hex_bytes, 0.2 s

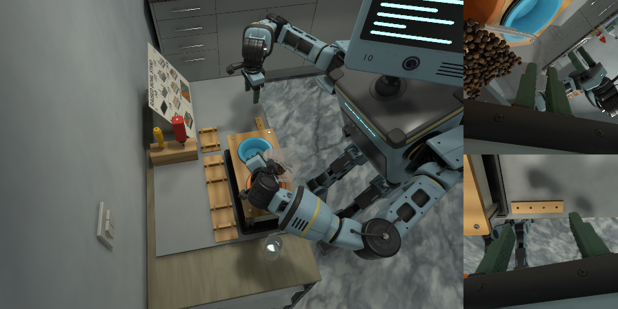R 66 804 883, 1 100 0, -38 0 93, 68. L 86 792 559, 7 47 88, -57 -70 42, 12. Base. Camera 1858, -1 81 59, 100 2 0

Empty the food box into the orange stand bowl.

80080080080080080060B83A8007BC77F752790FFF800800800
